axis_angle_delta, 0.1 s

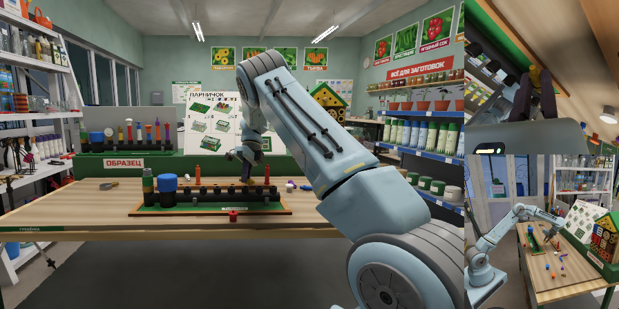R 524 -254 68, -21 46 -86, 21 -84 -50, 13. Base. Camera 42 324 288, 67 -72 -18, -73 -69 0

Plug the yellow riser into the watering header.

position: 0.5 2.2 1.1; rotation: 0.69 -0.35 0.64 15.4; gripper: 0.6
base: 0.0 0.0 0.0
